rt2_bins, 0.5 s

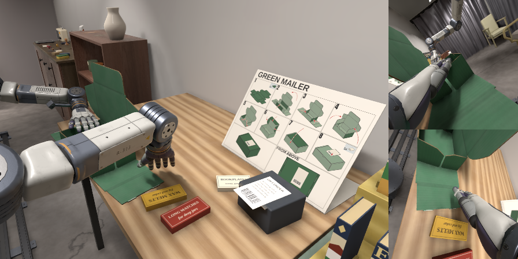R 495 -377 834, -13 -21 -97, 49 84 -25, 29, tips 56 104 75, 26 141 101, 4 154 102, -18 145 97, -39 120 88. L 439 64 809, -18 -51 -84, 11 84 -53, 28, tips 49 -106 74, 27 -144 97, 4 -153 101, -17 -145 97, -40 -122 86. Base. Camera 209 -900 1293, 56 70 -44, 78 -63 0

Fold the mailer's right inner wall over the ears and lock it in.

0 107 132 117 128 127 117 178 128 128 128 128 128 128 128 128 128 128 128 128 128 128 128 128 128 128 128 128 128 178 128 128 128 128 128 128 128 128 128 128 128 128 128 127 127 128 128 128
